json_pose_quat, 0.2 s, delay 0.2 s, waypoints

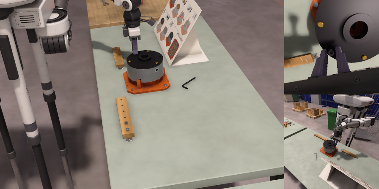R 543 160 130, 0 0 -100, 16 -99 0, 19. Base. Camera 661 -1490 976, -5 83 -55, 100 2 -6
{"arm": {"position": [0.543, 0.160, 0.130], "rotation": [0.000, -0.997, -0.082, -0.001], "gripper": 0.019}, "base": [0.000, 0.000, 0.000]}

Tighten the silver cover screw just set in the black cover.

{"arm": {"rotation": [0.001, -0.848, -0.529, 0.000]}}
